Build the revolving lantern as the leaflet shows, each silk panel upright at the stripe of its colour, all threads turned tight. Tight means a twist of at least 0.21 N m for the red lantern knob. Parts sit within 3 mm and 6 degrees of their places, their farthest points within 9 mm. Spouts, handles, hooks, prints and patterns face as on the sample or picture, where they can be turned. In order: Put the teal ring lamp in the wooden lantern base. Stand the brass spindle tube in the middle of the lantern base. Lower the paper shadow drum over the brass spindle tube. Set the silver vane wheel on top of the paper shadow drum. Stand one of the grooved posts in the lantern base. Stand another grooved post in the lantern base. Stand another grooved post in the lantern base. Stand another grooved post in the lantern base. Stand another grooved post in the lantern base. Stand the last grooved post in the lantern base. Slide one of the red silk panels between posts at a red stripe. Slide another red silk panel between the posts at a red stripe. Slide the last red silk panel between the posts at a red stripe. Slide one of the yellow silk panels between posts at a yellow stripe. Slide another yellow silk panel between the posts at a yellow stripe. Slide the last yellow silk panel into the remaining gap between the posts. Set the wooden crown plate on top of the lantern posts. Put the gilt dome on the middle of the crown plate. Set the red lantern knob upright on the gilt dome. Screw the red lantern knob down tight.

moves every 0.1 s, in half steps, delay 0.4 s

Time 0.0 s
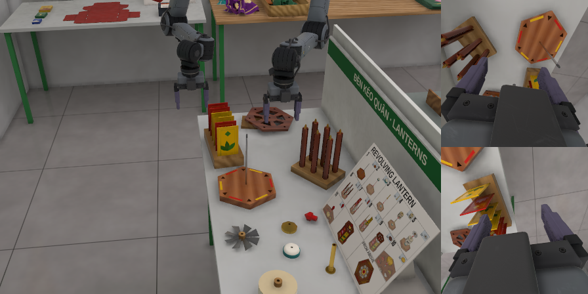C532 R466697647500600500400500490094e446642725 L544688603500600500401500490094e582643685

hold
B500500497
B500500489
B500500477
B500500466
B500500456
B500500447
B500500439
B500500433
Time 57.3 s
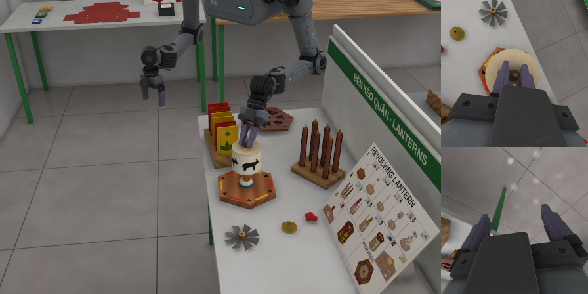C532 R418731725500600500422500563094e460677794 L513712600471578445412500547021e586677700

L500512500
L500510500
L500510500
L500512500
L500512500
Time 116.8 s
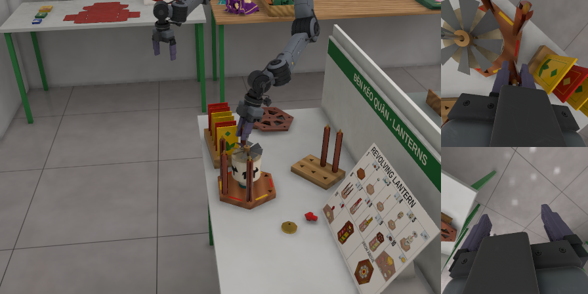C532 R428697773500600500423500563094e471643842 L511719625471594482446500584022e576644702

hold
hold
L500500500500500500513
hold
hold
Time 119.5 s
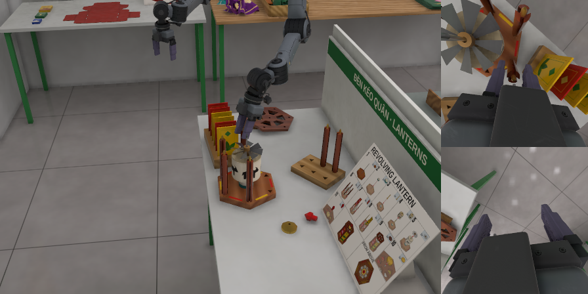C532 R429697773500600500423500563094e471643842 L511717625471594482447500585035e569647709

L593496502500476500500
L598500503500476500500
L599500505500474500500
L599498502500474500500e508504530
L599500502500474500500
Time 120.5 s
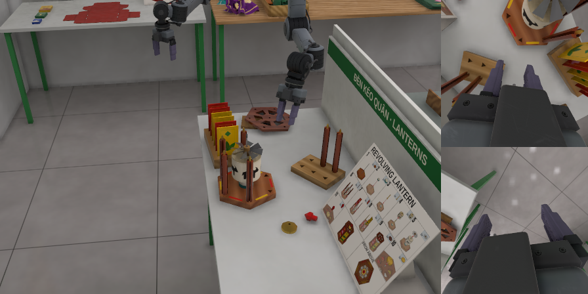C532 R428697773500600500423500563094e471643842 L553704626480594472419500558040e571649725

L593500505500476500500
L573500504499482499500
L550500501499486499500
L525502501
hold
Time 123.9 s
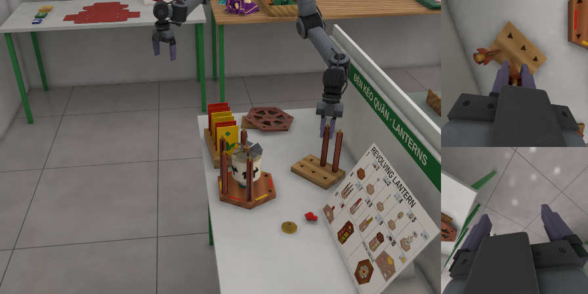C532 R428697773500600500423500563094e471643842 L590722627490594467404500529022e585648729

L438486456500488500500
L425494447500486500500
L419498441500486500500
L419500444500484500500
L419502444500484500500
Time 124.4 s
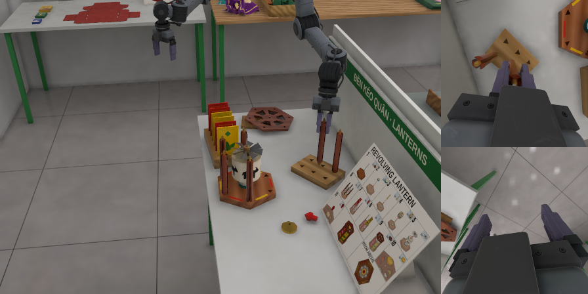C532 R428697773500600500423500563094e471643842 L584714623491594467403500525022e582648728

L419502444500484500500
L419500441500486500500
L421500442500486500500
L419500444497484500500
L423502448497486500500
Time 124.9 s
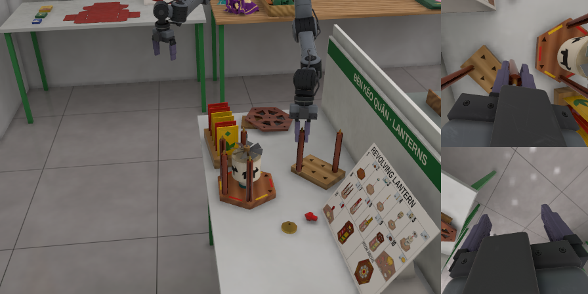C532 R428697773500600500423500563094e471643842 L562714607496594467401500510022e578648715

L441506459500490500500
L459506470500492500500
L479504486
hold
hold
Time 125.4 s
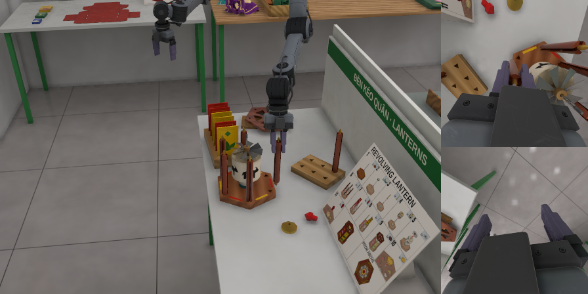C532 R428697773500600500423500563094e471643842 L540715592501594466400500497022e568642696

L500500500
hold
L500506500
L500510500
L500510500501498501500
L500510497
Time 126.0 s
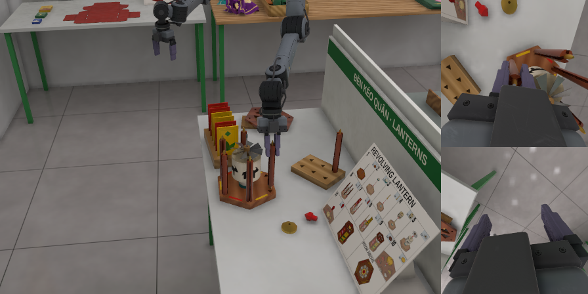C532 R428697773500600500423500563094e471643842 L536716589502594466400500494022e564640691

L500510497
L500510500
L501512501
L501512501
L500510500
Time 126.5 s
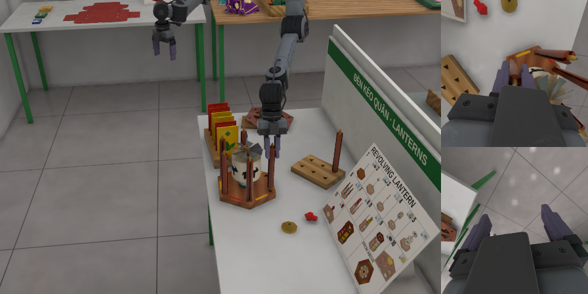C532 R428697773500600500423500563094e471643842 L536718589502594466400500493022e563639690

L500510500
L500508500
L500504500
hold
hold
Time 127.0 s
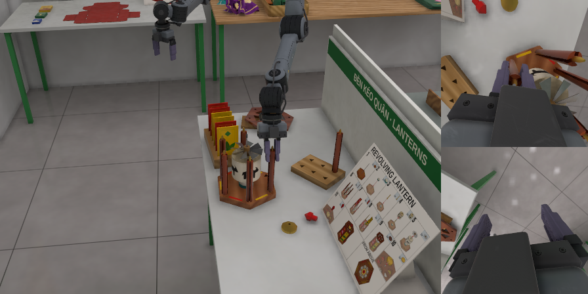C532 R428697773500600500423500563094e471643842 L536721589502594466400500493022e562638689

L500500500500500500513
hold
hold
hold
hold
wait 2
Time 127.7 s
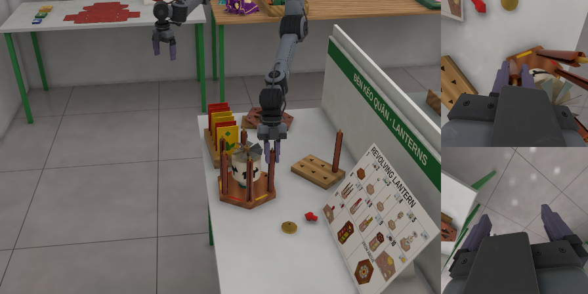C532 R428697773500600500423500563094e471643842 L536722589502594466400500493023e562638688

hold
L500474500
L499448499
L500432500
L506428503500498500505
L532444514500492500500
L562468527500482500500
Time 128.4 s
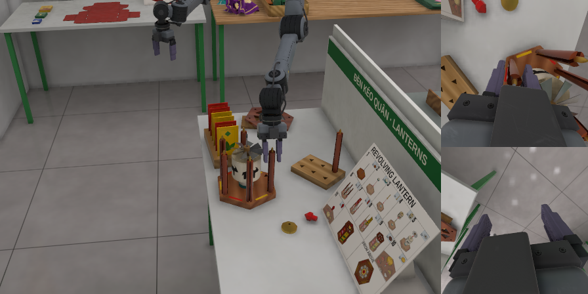C532 R428697773500600500423500563094e471643842 L536720589502594466400500493035e562639689

L585488537500476500500
L593496540500472500500
L594500541501470499500
L594500541501472499500
L594500541500472500500
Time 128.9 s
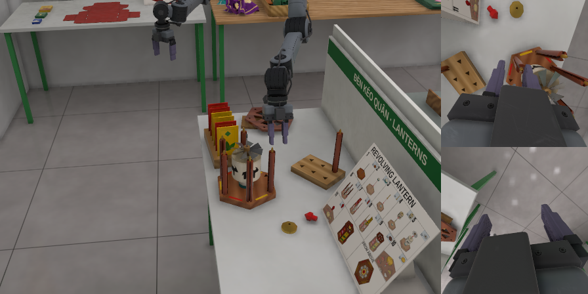C532 R428697773500600500423500563094e471643842 L541705591503594466401499489035e568643697

L596500543500470500500
L596500543499472499500
L596500540499472499500
L594500541501472499500
L590500540501472499500
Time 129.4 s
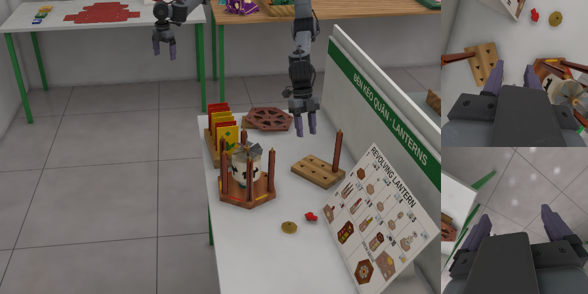C532 R428697773500600500423500563094e471643842 L569703603513594469408499460040e578647710

L572502532500478500500
L548506524500486500500
L524504511500492500500
hold
hold
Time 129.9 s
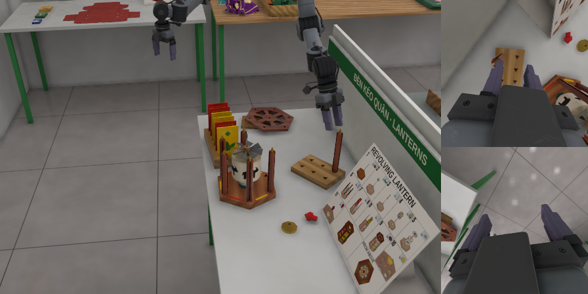C532 R428697773500600500423500563094e471643842 L596703615521594473422500437040e583648720

hold
L499518499
L499538499501502499496
L499550499
L499552499
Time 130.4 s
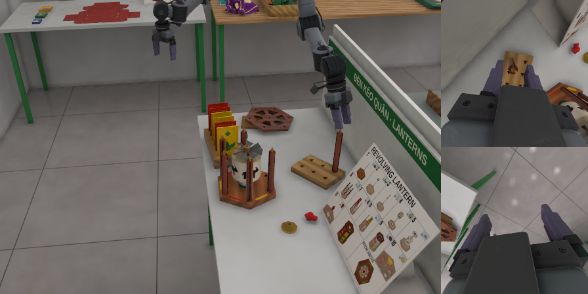C532 R428697773500600500423500563094e471643842 L602704618523594475427499432040e584648722

L497548500
L499542501
L500530500e504498496
L500520500e506498497
L501510499
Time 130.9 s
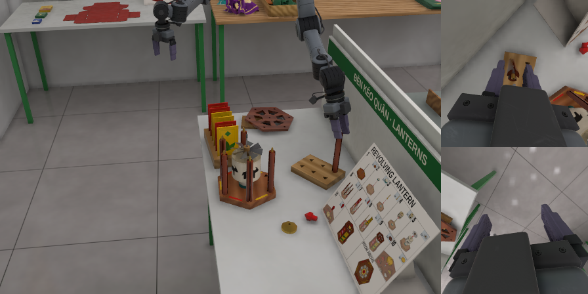C532 R428697773500600500423500563094e471643842 L602715618523594475426500432036e582648720

hold
L500500500
hold
hold
hold
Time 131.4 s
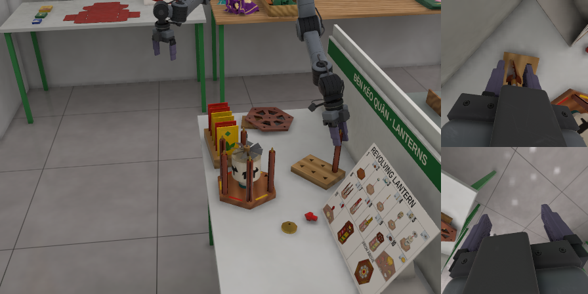C532 R428697773500600500423500563094e471643842 L602722618523594475426500432036e582647719

L500500500500500500494
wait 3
L500500500500500500494
hold
L500500500500500500494
hold
hold
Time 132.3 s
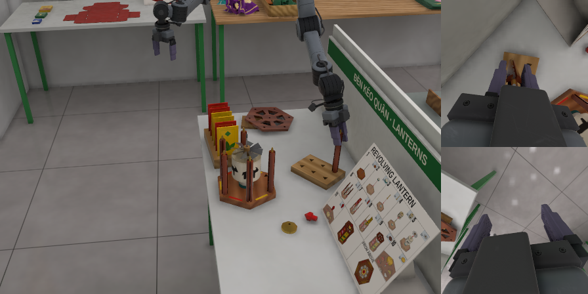C532 R428697773500600500423500563094e471643842 L602722618523594475426500432030e582647719

hold
L500500500500500500494
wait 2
L500478500
L497460500
L477462499500506500500
L451474496500514500500
L425486495500522500500
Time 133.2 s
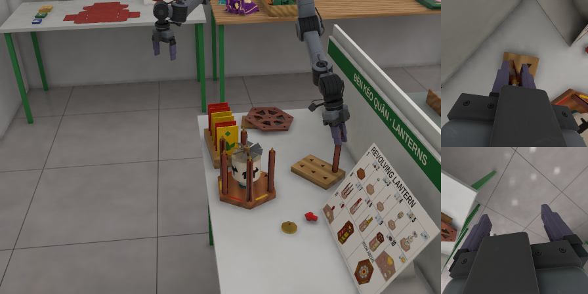C532 R428697773500600500423500563094e471643842 L602722618523594475426500432022e582648719

L408496491500528500500
L400500491500530500500
L397500491500530500500
L397500491500530500500
L398502492499530501500
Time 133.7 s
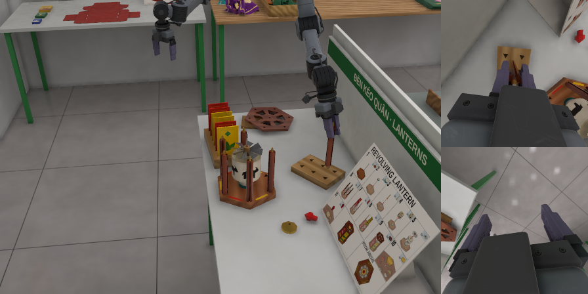C532 R428697773500600500423500563094e471643842 L592714617521594473420500440022e582648721

L398502492500530503500
L398504492501530501500
L398502492500530500500
L405502494500528500500
L425506495501522501500
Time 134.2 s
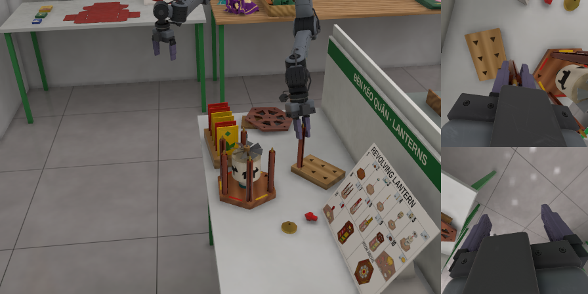C532 R428697773500600500423500563094e471643842 L564714615512594468406500465022e579648719

L448508496501516501500
L475504499
L493500501500502500500
hold
hold
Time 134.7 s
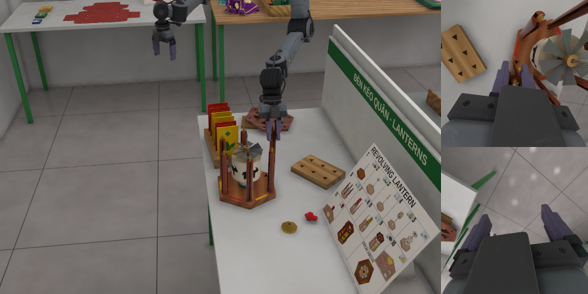C532 R428697773500600500423500563094e471643842 L538715613503594466400500491022e573648713

L501502499
L501506499
L501508499
L501510499499502501500
L501510499
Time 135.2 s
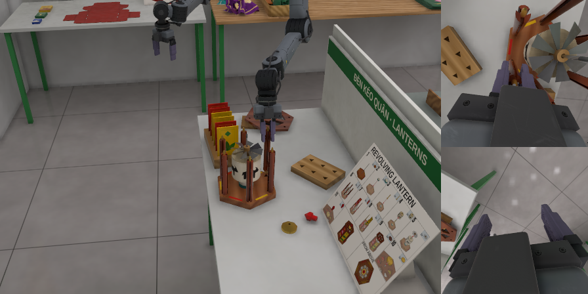C532 R428697773500600500423500563094e471643842 L534715613502594466400500495022e571647712

L501512501
L500510500
L500510500
L500510500
L500512500499500499500
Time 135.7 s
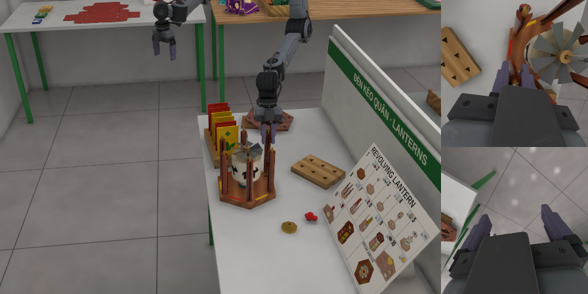C532 R428697773500600500423500563094e471643842 L535718612501594466400500495022e571648712

L499510499
L500508497
L501504499
L500502500
hold
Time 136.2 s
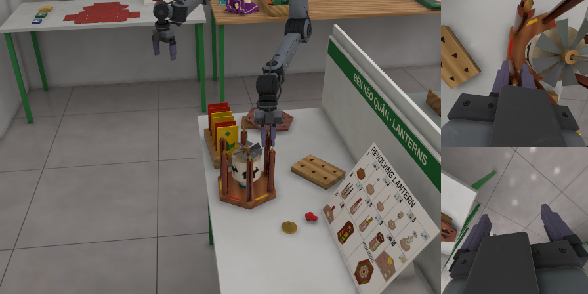C532 R428697773500600500423500563094e471643842 L535721613501594466400500495022e571647712

hold
L500500500500500500513
hold
hold
hold
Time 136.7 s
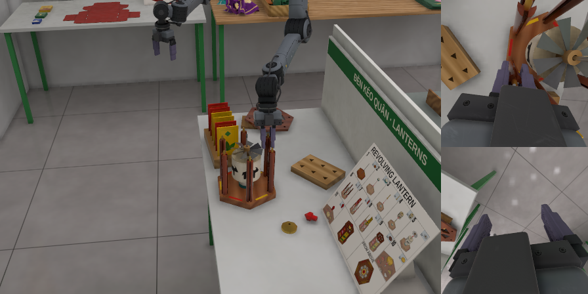C532 R428697773500600500423500563094e471643842 L535722613502594466400500495022e570647711

hold
hold
hold
hold
hold
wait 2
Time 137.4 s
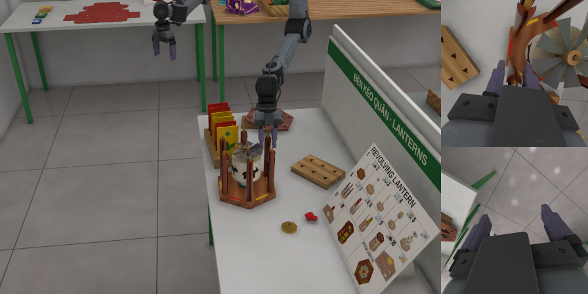C532 R428697773500600500423500563094e471643842 L535722613502594466400500495035e570647711

hold
L500474500
L500446500
L501430499
L498430504500502500494
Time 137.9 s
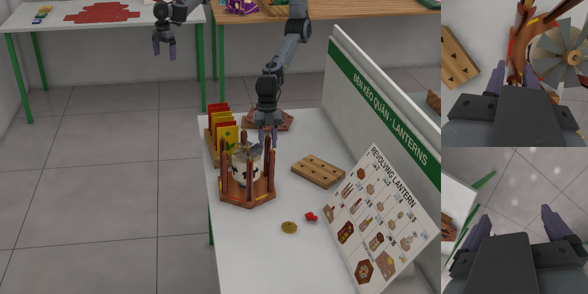C532 R428697773500600500423500563094e471643842 L535722613502594466400500495035e570647711

L483450526500514500500
L468476551503526500500
L460496566503532500495
L457504569503534500500
L457508569503536500500
